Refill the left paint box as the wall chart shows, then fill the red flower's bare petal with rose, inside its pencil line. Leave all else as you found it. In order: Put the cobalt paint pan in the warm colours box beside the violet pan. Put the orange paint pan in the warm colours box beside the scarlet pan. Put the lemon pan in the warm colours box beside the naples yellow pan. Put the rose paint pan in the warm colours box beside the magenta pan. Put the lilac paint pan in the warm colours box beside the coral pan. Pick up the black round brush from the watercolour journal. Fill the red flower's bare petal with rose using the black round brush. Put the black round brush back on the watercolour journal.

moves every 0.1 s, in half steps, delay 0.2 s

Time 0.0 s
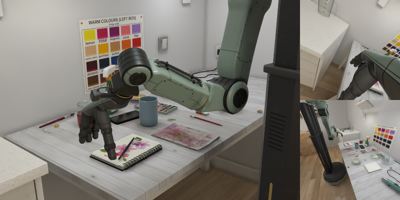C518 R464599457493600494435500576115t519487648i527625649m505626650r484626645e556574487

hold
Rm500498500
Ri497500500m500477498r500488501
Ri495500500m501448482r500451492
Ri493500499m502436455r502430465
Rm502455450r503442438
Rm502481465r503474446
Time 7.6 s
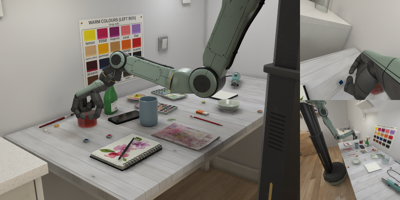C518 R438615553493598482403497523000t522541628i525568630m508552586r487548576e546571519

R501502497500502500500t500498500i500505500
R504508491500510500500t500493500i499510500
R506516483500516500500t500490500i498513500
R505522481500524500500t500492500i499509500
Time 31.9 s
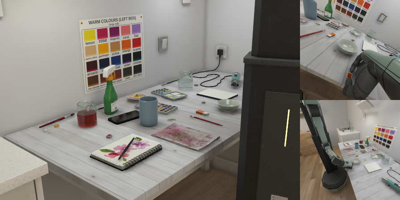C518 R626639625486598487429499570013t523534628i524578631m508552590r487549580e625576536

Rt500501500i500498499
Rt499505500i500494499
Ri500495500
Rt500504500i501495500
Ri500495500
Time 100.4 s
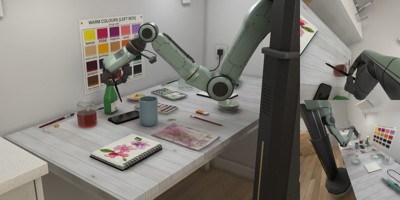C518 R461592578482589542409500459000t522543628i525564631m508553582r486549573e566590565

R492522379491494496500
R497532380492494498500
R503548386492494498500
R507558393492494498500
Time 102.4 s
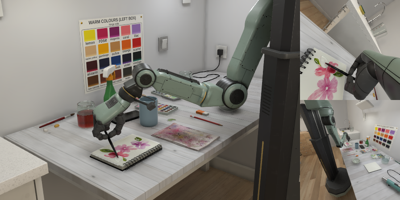C518 R461624525483594530412500452000t522543628i525564631m508553582r486549573e573593550

R502500512
R500500512
R497500506
hold
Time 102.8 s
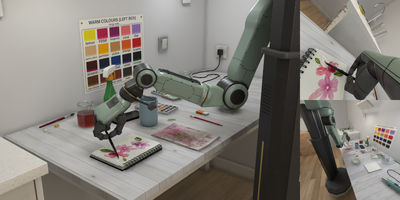C518 R461625527483594530412500452000t522543628i525564631m508553582r486549573e574593551

R495500498
R496500497
R496498497
R498498497
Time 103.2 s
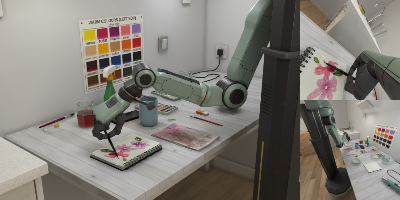C518 R460625527483594530412500452000t522543628i525564631m508553582r486549573e573593551

R500500488
R504500479
R505498481
R504498491
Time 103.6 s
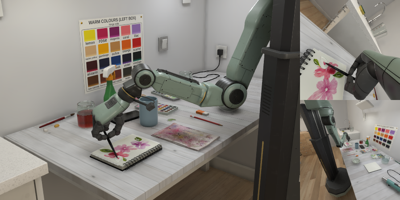C518 R460625524483594530412500452000t522543628i525564631m508553582r486549573e573593550

R507500508
R509500520
R507500521
R502500515
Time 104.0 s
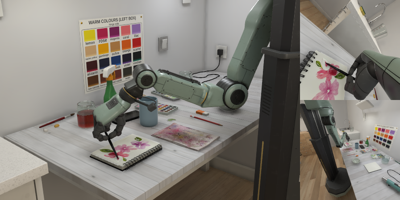C518 R461624525483594530412500452000t522543628i525564631m508553582r486549573e574593551

R494500510
R491500508
R488500502
R488500495
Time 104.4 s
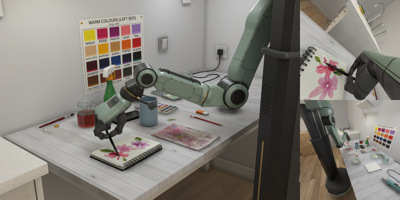C518 R461624528483594530412500452000t522543628i525564631m508553582r486549573e574593551

R492500493
R497498490
R503498485
R506500478
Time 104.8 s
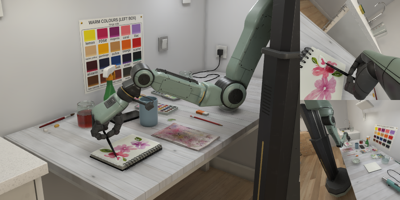C518 R459624526483594530412500452000t522543628i525564631m508553582r486549573e572592551

R509500479
R510500485
R509500495
R507500505
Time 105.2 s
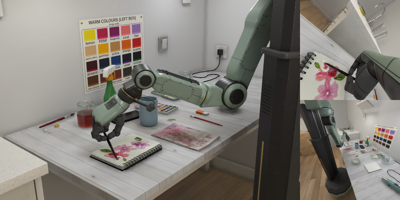C518 R461625522483594530412500452000t522543628i525564631m508553582r486549573e573593549

R509500516
R508500523
R506500522
R499500519
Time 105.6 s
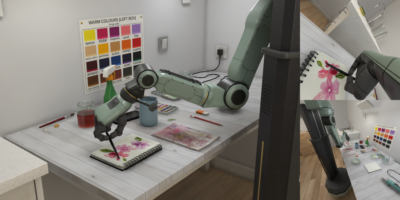C518 R462625525483594530412500452000t522543628i525564631m508553582r486549573e575593551

R493500513
R490500510
R490498506
R489498501
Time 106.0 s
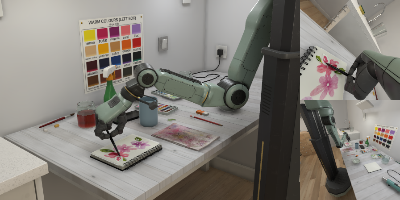C518 R461625528483594530412500452000t522543628i525564631m508553582r486549573e574593552

R489500497
R489500492
R492500491
R496500493
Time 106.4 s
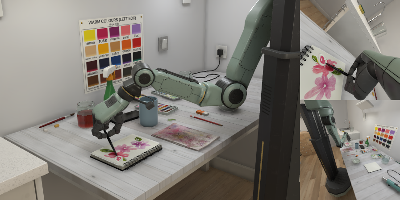C518 R458624527483594530412500452000t522543628i525564631m508553582r486549573e572592551

R498500497
hold
hold
hold
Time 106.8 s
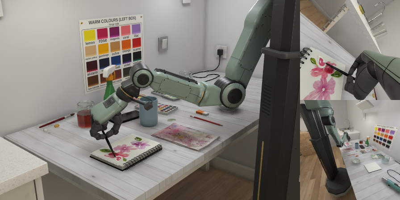C518 R458624527483594530412500452000t522543628i525564631m508553582r486549573e571592551

hold
hold
R503498501
hold
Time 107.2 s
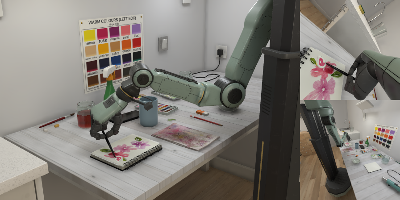C518 R458624527483594530412500452000t522543628i525564631m508553582r486549573e572592551

hold
hold
R500502488
R503502480
